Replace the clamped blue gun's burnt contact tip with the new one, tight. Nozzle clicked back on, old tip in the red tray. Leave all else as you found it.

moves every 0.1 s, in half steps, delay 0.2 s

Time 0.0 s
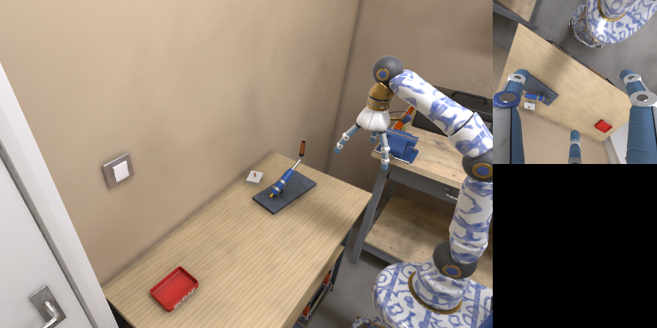C537 R594638453500600500444500417142t500418647i571541647m429541647e649616409

hold
R500496500
R500484500e500484500
R500470500e501468498
R500458500e500458500
R500448500e496458505
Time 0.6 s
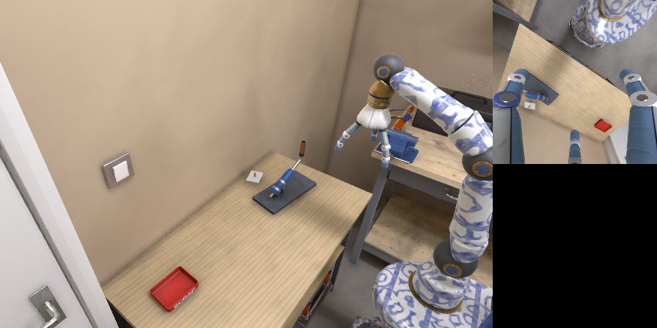C537 R594636453500600500444500417142t500418647i571541647m429541647e649615409

R500448500e496458505
R500456500e498458499
R500458500e500458500
R500458500e500458500
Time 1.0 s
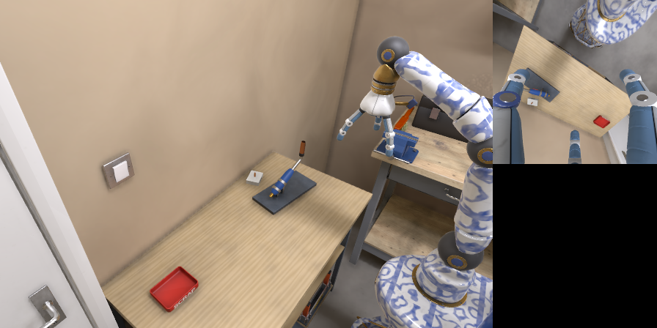C537 R594625453500600500444500417142t500418647i571541647m429541647e648606410

R501458503e500458500
R500460500e501458498
R500458500e500458500
R500458500e502458501
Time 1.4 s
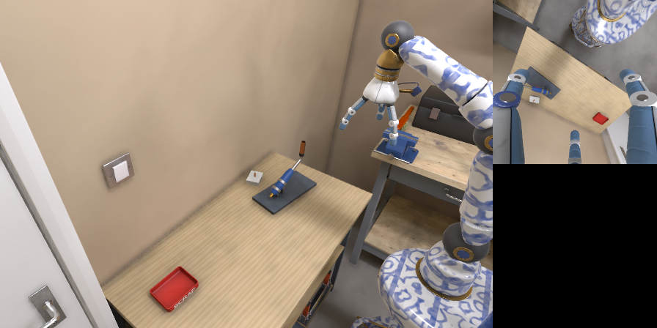C537 R594616453500600500444500417142t500418647i571541647m429541647e648597410

R500468500e506456496
R500482500e507468494
hold
hold
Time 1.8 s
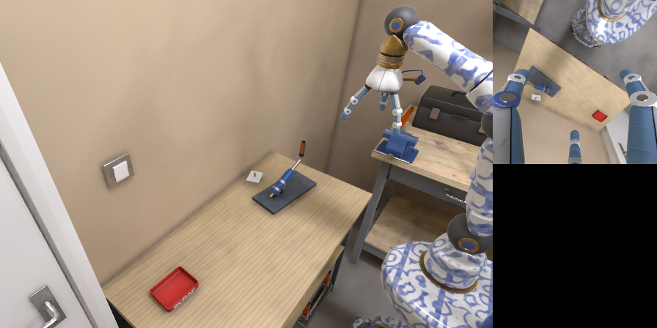C537 R594609453500600500444500417142t500418647i571541647m429541647e649588409

hold
hold
hold
B505501500
B513503500
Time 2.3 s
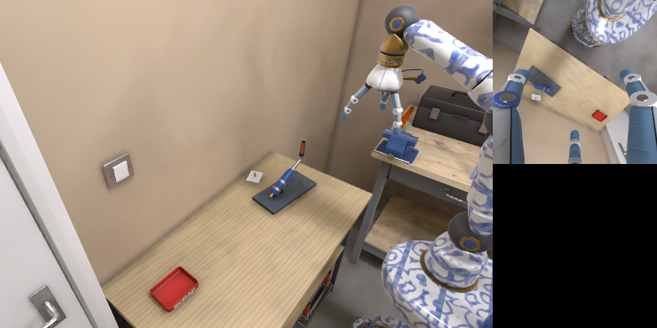C537 R594608453500600500444500417142t500418647i571541647m429541647e649586409

B521506500
B529508500
B535510500
B540511500
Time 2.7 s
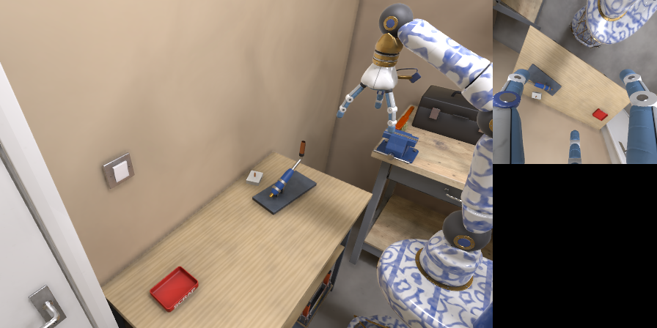C537 R589608455499600500444500417142t500418647i571541647m429541647e644586411

B542511500
B543511500
B541511500
B538510500
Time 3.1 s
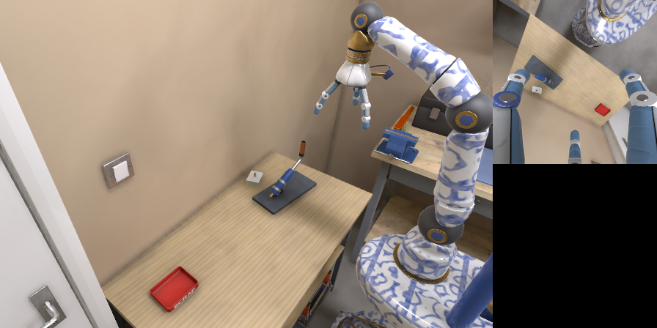C537 R573608460500600500444500417142t500418647i571541647m429541647e628586416

B532509500
B526507500
B518504500
B509502500
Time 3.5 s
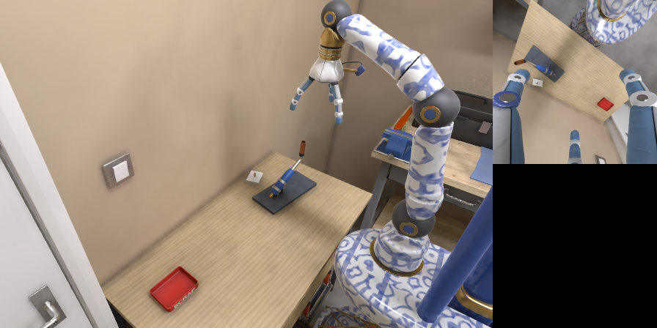C537 R556609466500600500444500417142t500418647i571541647m429541647e612586422

hold
hold
hold
hold
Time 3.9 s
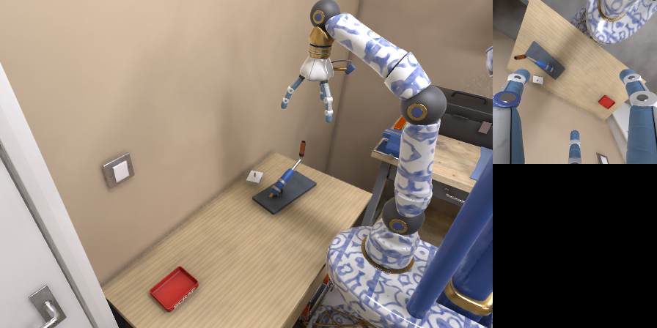C537 R552608468500600500444500417142t500418647i571541647m429541647e607586424

R502508510500508500500t500504500i497498500m503498500
R504518521500518500500t500509500i492495500m508495500
R508536543500528500500t500512500i490494500m510494500
R511552559500534500500t500510500i491495500m509495500
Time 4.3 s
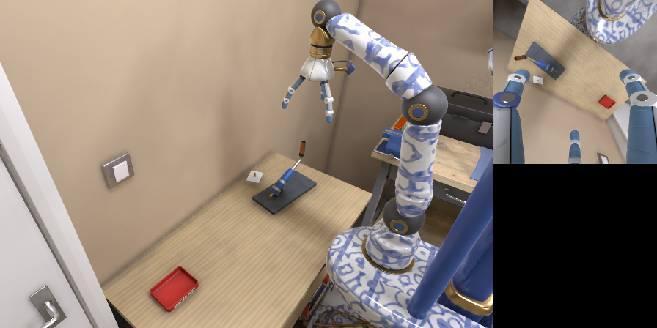C537 R552609468500600500442500418142t500419647i570540647m430540647e608586424

R514564574500538500500t500507500i491495500m509495500
R514570578500538500500t500505500i491495500m509495500
R514572583502540501500t500505500i491495500m509495500
R516572583503540499500t500506500i491495500m509495500
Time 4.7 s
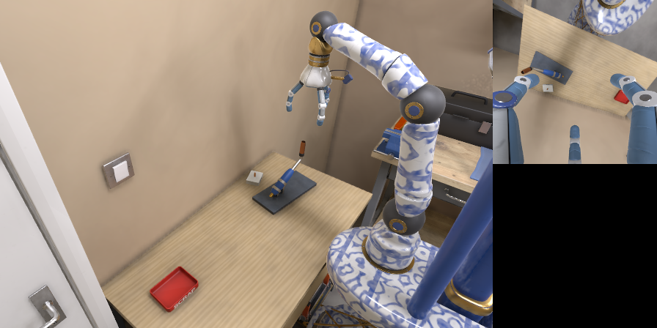C537 R554620480500600500425499434118t500433647i558533647m442533647e607586426

R515572581503538499500t500507500i491495500m509495500
R515572581502538501500t500508500i490495500m510495500
R514572583502540501500t500508500i490494500m510494500
R514572583502540501500t500508500i490494500m510494500
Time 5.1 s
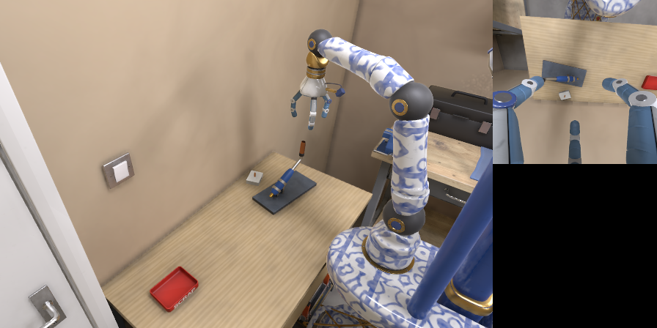C537 R557635498500600500409500459096t500440647i546527647m454527647e603588433

R514572583502538501500t500508500i491494500m509494500
R514572583503538499500t500509500i495497500m505497500
R514572583503540499500t500512499i497498499m504498499
R513572580502540501500t500503499i495497498m505497498
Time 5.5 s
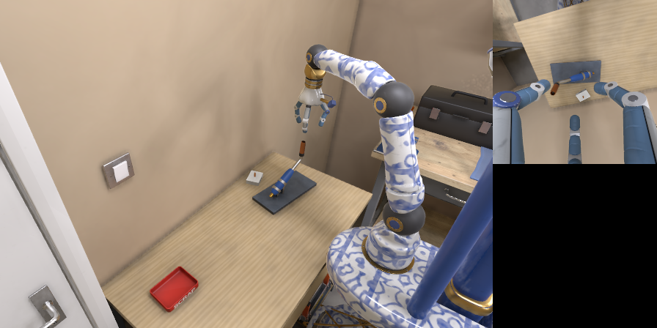C537 R560651515500600499401500487071t500451647i535520647m465520647e597592443

R513570571502538501500t500512497i482490494m518490494
R510566559502536501500t500504500i500500501m500500501
R505552535502530501500t500509499i494496499m506497499
R503534514502520501500t500499501i509505502m491505502
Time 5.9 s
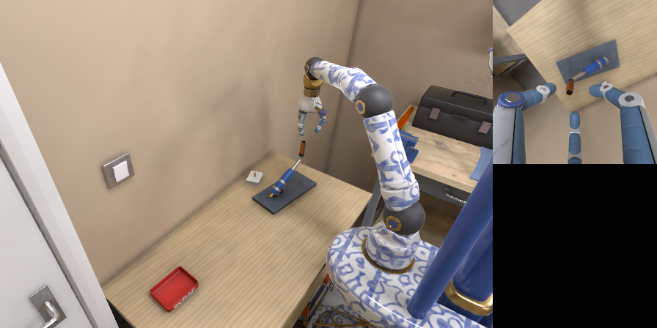C537 R563667532500600499401500516051t500461646i526515645m474515645e591600456

R501516503t500498501i506504501
R500504500500502500500
R498500499
hold
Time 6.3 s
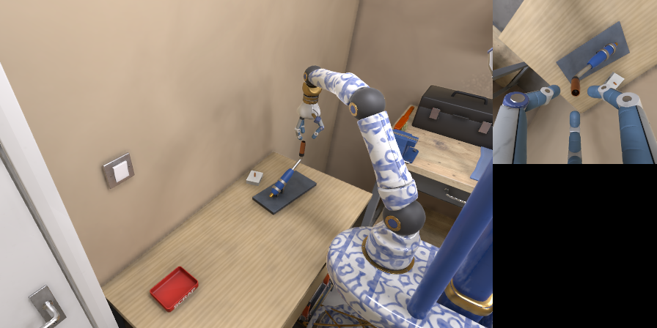C537 R564675537500600500405500531051t500465646i529516646m471516646e589604460

hold
hold
hold
R499510502t500505500i496498500m504498500
R498522506
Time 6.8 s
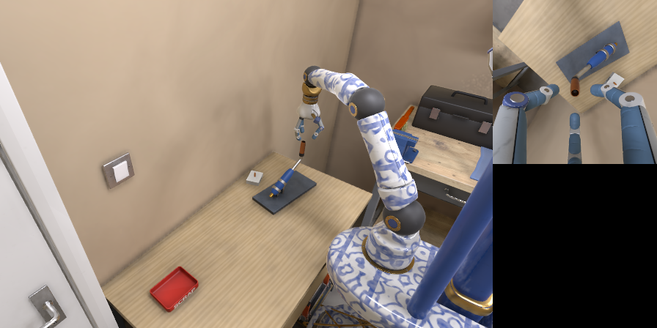C537 R564675537500600500405500532056t500464647i531518646m469518646e589604460

R497540507501500498500t500505500i496498500
R496552509t500505500i496498500m503498500
R498556506t500505500i496497500m503498500
R499554502t500505500m503498500
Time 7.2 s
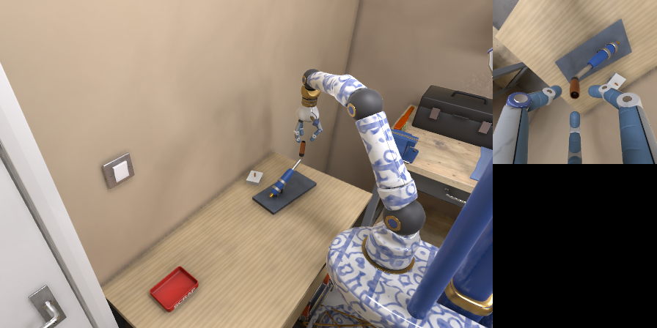C537 R564680538500600500405500532048t500469646i527516646m472516646e588605462

R500542500t500505500i496497500m503498500
R500528500t500505500i496498500m503498500
R500514500t500505500i496498500m503498500
Rt500505500i496498500m503498500
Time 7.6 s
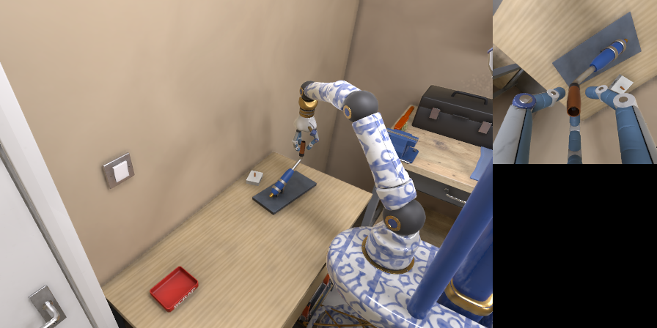C537 R563691539501600500405501532037t500475646i523513646m475514646e586608464

Rt500505500i496498500m503498500
Rt500505500i496498500m503498500
Rt500499500i496498500m503498501
Ri496498500m503498500
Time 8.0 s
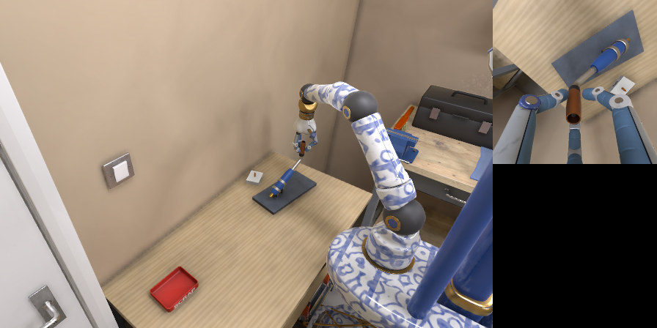C537 R563693539500600500405500532027t500481647i518511646m479512646e586608464

Rt500499499i496497500m504498500
Ri496497500m505498500
Ri500499500m504498500
Rm504498500
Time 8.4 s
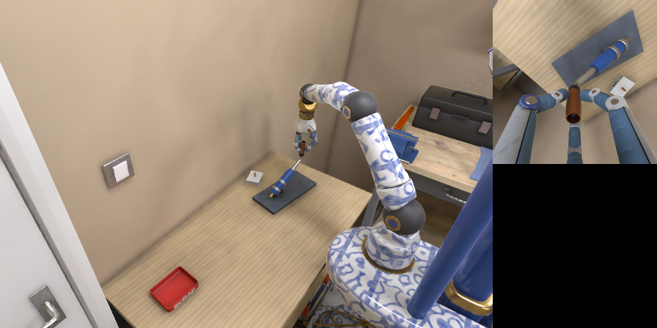C537 R563693539500600500405500532022t500480647i514508647m483510646e586608464

Ri497499499m501499500
Rt500512494i482490490m515491491
Rt500521489i472484481m525485482
Rt500519491i476486483m523487484
Rt500522488i473483479m527484480
R502496501t500525486i470481475m529482476
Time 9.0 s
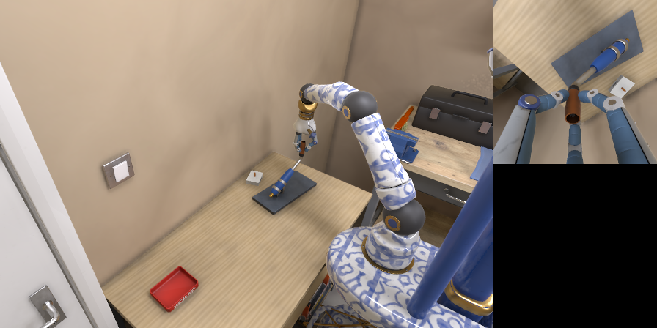C537 R563693539500600500405500532015t500482646i511507646m487508646e586608464

R502492501t500527483i468479471m532480472
R502486501t500528482i467479469m533480470
R502482501
R502474501502500501500
R502470501
R502478501
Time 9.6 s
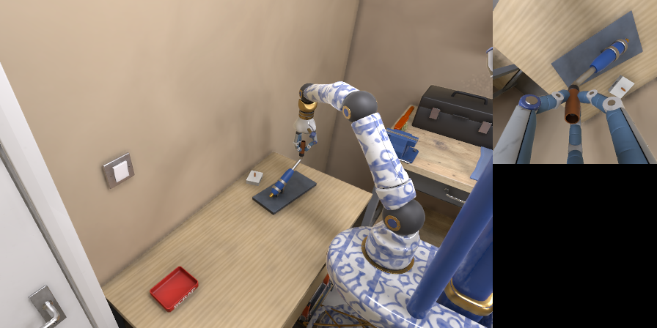C537 R563692539500600500405501532014t500482645i511507646m488508646e586608464

hold
hold
Rm532478471
Rt500526485i469480473m530479474
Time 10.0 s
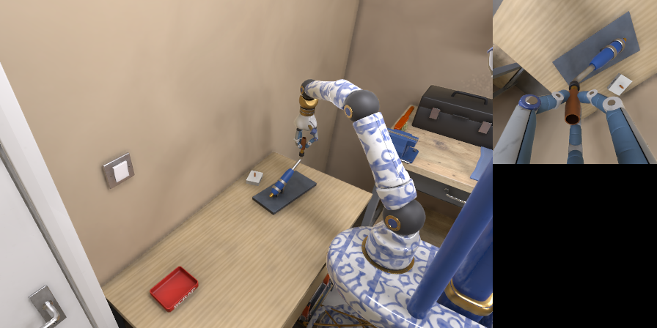C537 R563688539500600501405500532014t500483645i511507646m488508645e587607463

R500494500t500523487i472482477m527481478
R500484500t500521489i475483480m524483481
R500474500t500520490i477484482m523484483
R500466500500502500500t500519490i478485483m521484484
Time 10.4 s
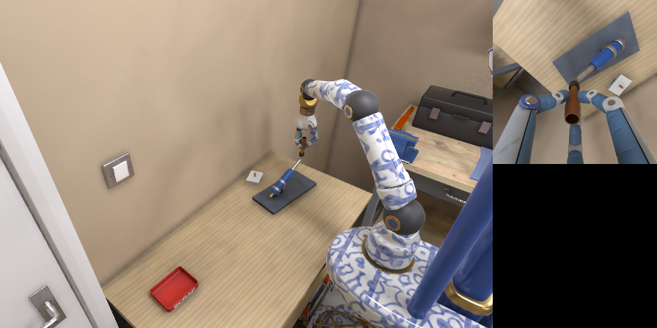C537 R563688539500600500405500532014t500482645i511507646m488508645e587607463

R500454500500508500500t500518491i479486485m520485486
R502446496500516500500m519486486
R505454483500526500500t500518491i480487486m519486487
R509474465500534500500t500517491i481487487
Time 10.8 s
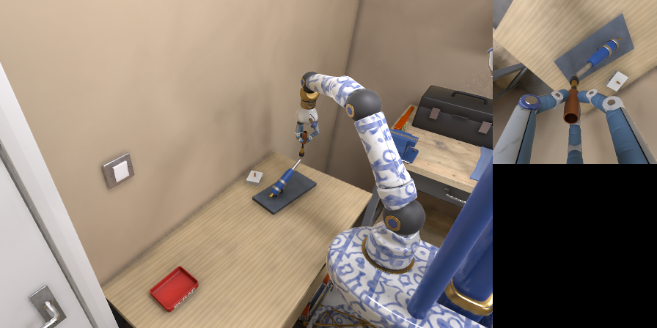C537 R563679539500600501407500536015t500481646i511506646m488507646e587606462

R515506441500538500500m518487487
R522536424500540500500
R523562423498540499500i482488487
R520578428498538499500e500482459
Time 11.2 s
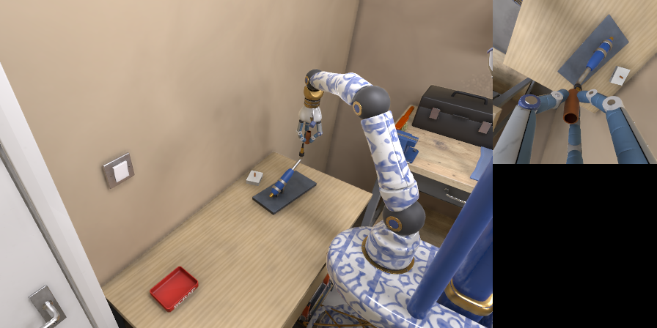C537 R566677529500600501419499558015t500481646i511506646m487507646e589600455

R516588437498538499500
R515592441501538498500
R516594444501538498500
R516594444500538500500i482488488m517487488
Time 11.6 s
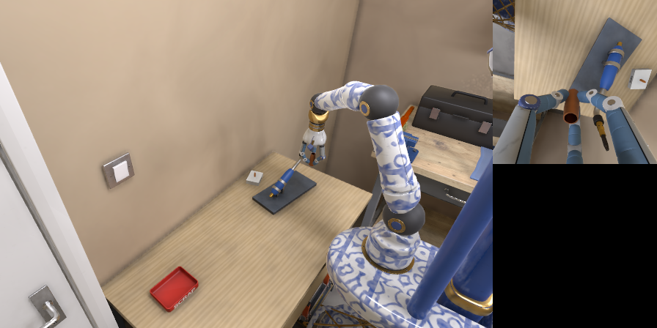C537 R570695515500600500439500579015t500481646i511506646m488507646e590595446

R516592444500540500500
R515592445500538500500
R513590455500538500500
R509584469500538500500
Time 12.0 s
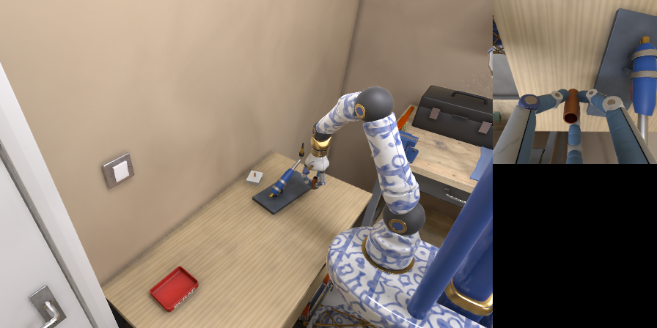C537 R573716503501600500465500594015t500481646i511506646m487507646e587596445

R507574483500540500500
R504564491500538500500
R502550496500528500500
R501534498499518502500
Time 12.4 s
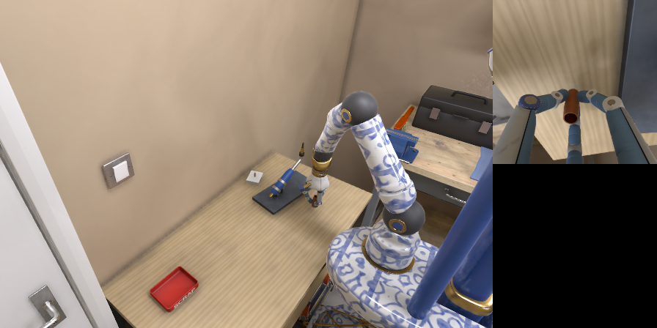C537 R575733497501600500493500600015t500481646i511506646m487507646e580602451

R500516500
R500504500500502500500
Ri483487488m517486488
hold
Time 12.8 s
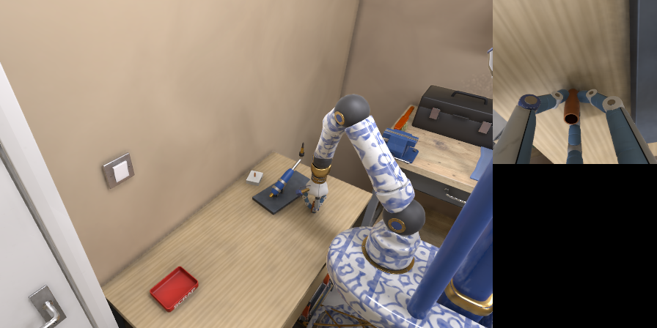C537 R575740496500600500505500600015t500481646i511506646m487507646e577607456

Rt500513494i487490492m513489492
Rt500505498i495497497m505496497
Rt500499500i500501500m500501500
Rt500499500i501501500m499501500
Rt500499500i501501500m499501500
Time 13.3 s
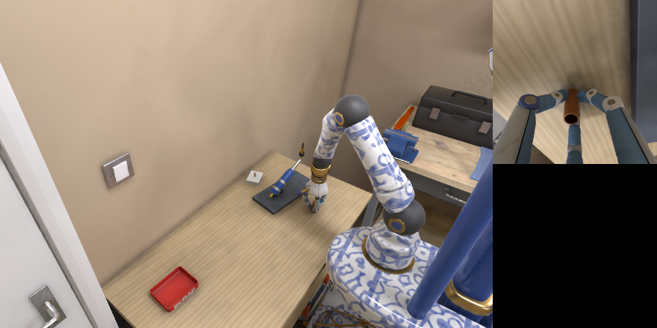C537 R575740496501600500505500600016t500480646i512506646m487507646e577607456

Rt500498500i502501500m498501500
Rt500494500i506504500m494503500
Rt500493500i509505500m493504500
Rt500496500
Rt500501500
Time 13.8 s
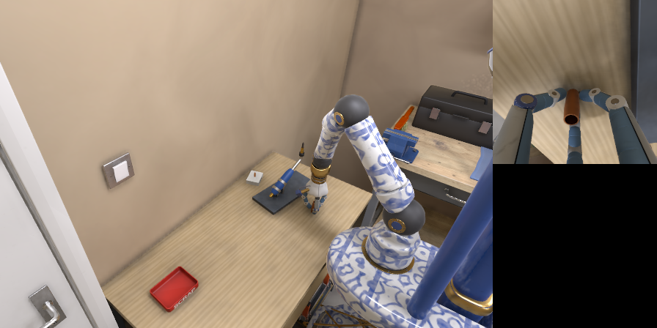C537 R575740496501600500505500600027t500475646i516509646m482510646e577607456

R500498500500502500500
R500486500500508500500
R499470502502516501500
R499442502502526501500
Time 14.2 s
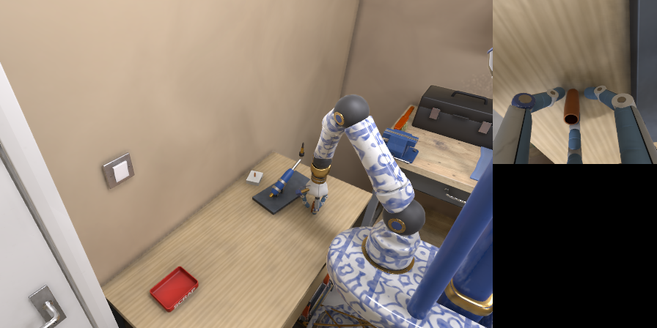C537 R575739496501600499506501600035t500474646i522512646m478512646e577607456

R499416502500536500500
R497402512500540500500
R493398527500538500500
R487400545498538499500
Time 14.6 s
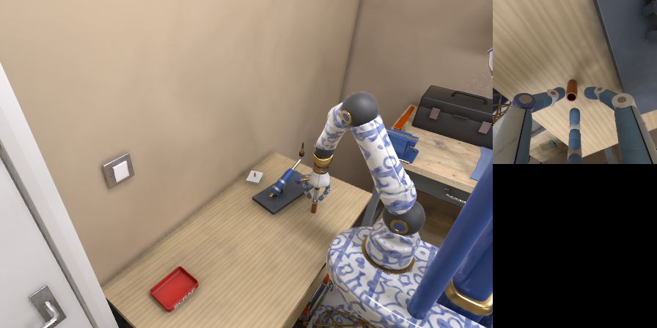C537 R574725497500600500527500596035t500475646i522513646m478512646e579601447

R484404556499540497500
R484406563499540497500
R483406565500540500500e485508504
R483408565500540500500
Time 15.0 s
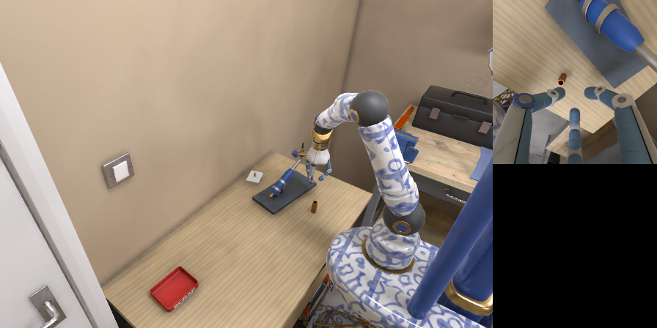C537 R572704507500600500554500584035t500475646i522513646m478512646e582597440

R482410566501538498500
R481418575501538498500
R480432583500540500500
R479464584500540500500
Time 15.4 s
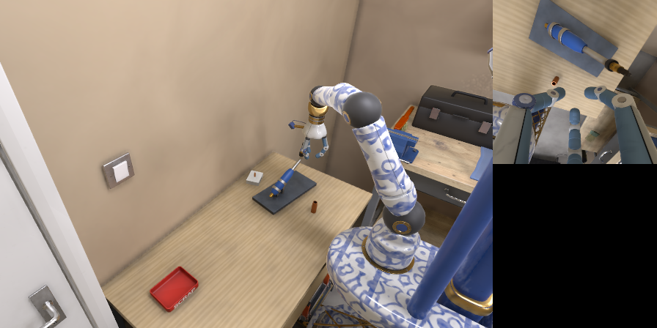C537 R568684520500600500576500565035t500475646i522513646m478512646e579599442

R479496578502538501500
R485516555502528501500
R493524527502518501500
R499518508502510501500
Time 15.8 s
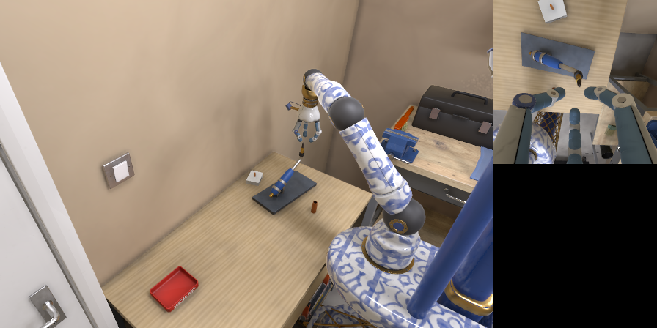C537 R564678537501600499591500542035t500475646i522513646m478512646e574609455

R499506502
hold
hold
hold
hold
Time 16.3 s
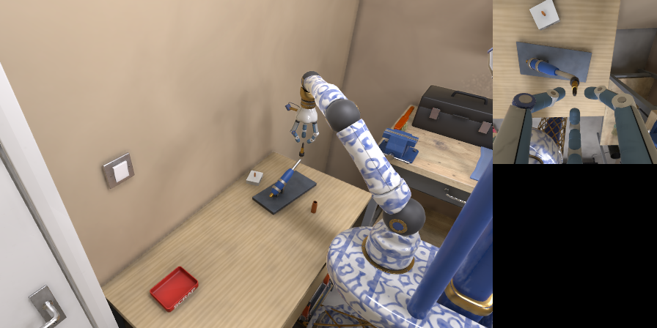C537 R563681539500600500593500536035t500475646i522513646m478512646e573612459

hold
R503514499t500504500i496498500m504498500
R503528499
R501534498t500504500i496498500
R500530500t500504500i496498500m504498500
R500518500t500504500i496498500m504498500
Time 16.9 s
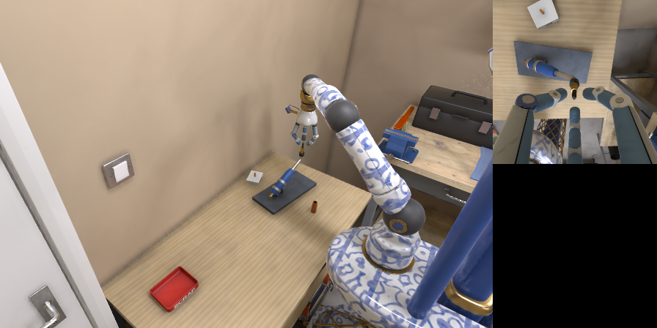C537 R563685539500600500593500536028t500478646i519511646m481511646e572613459

Rt500504500i496498500m504498500
Rt500504500i496498500m504498500
Rt500504500i496498500m504498500
Rt500504500i496498500m504498500
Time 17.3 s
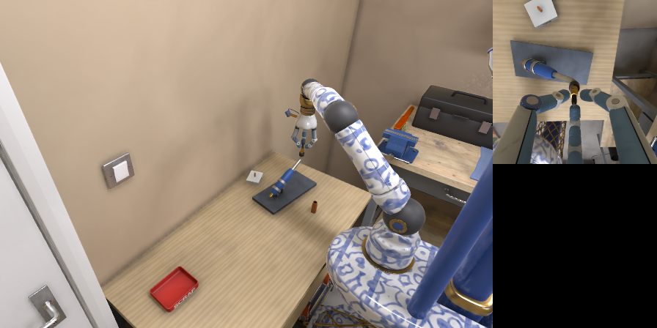C537 R563688539500600500593500536019t500483646i515509646m485509646e572613459

Rt500504500i496497500m504497500
Rt500504500i496497500m504497500
Rt500504500i496497500m504497500
Rt500499500i495498500m502499500
